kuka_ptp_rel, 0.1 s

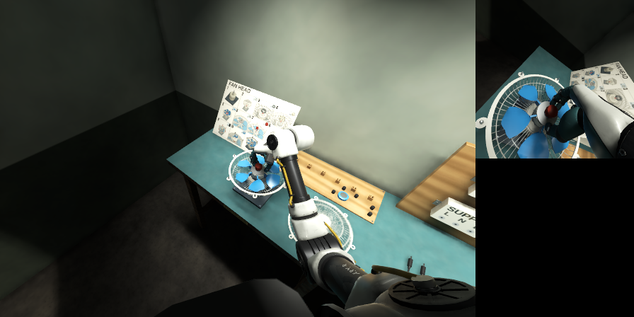R joints 23 12 101 29 -90 -22, 529 -241 145, 0 0 -100, 87 49 0, 35, tips 15 25 124, 25 75 126, 7 74 126, -10 40 66, -21 39 59. Torso joints 430. Base. Head -15 46. Camera 71 -22 708, 67 -18 -72, -26 -97 0

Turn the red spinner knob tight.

PTP_REL {A1 1.43, A2 -0.56, A3 -2.11, A4 -0.53, A5 0.42, A6 -0.72}
GRIP(29.6)
SET_base({forward 0.1, left -0.1, turn_left -0.05})
